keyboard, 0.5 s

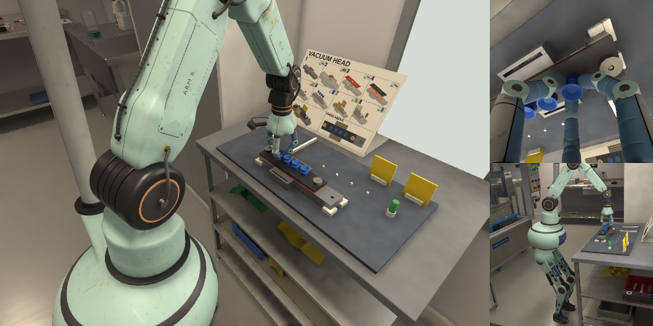R 102 520 711, 2 100 -1, 36 0 93, 19, tips 0 -16 145, 15 9 145, -15 9 145. Base. Camera 597, -1 62 79, 100 2 0

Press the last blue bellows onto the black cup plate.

> r1 z8 thumb 0 -23 11 index 27 16 16 middle -27 16 16
